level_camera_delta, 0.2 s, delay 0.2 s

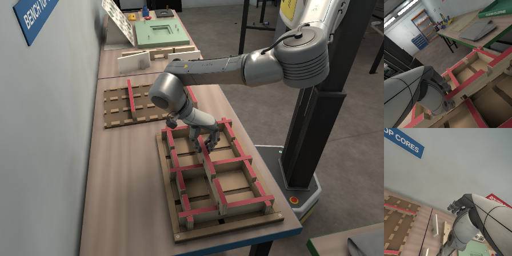R -92 170 1262, 0 100 0, -100 0 6, 104, tips 9 -10 133, 25 112 135, 7 113 135, -11 113 131. L 34 586 619, -1 100 -2, -99 -1 -17, 10, tips 16 -37 134, 24 -63 136, 6 -63 135, -11 -62 131. Base. Camera 1526, 0 63 78, 100 1 0

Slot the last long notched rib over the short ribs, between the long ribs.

R500500500500500500500 L499519500500500501490t499477491i498514495m500505498r500503499 B500500500
